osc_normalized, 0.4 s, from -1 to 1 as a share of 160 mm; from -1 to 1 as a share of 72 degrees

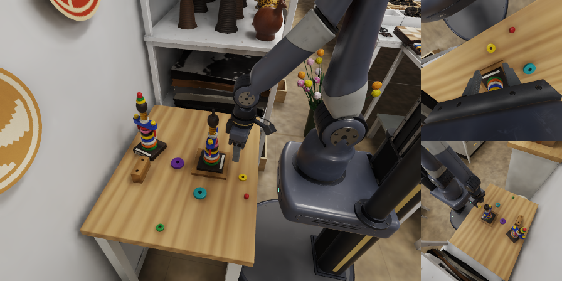R 315 16 115, 0 1 -100, 15 99 1, 51. Base. Camera 310 577 677, 12 -72 -68, -98 -19 2

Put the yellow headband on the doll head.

[-0.152, 0.060, -0.363, -0.004, 0.003, -0.014, 0.08, 0.000, 0.000, 0.000]
